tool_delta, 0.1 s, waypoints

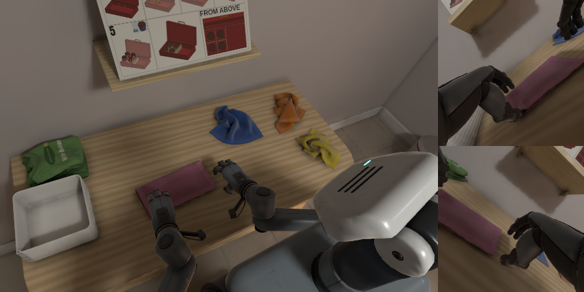R 101 905 501, -22 92 33, -46 -40 79, 49, tips 16 14 123, 27 80 125, 6 80 124, -16 80 121. L -90 907 387, -15 92 37, 33 40 -86, 50, tips 16 -14 124, 27 -80 125, 6 -80 125, -16 -80 121. Base. Camera 1757, 8 81 58, 100 -10 0

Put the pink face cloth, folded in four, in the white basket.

R489503490499500499501t500500500i500500500m500500500r500500500 L504494498497503508501t500500500i500500500m500500500r500500500 B500500500
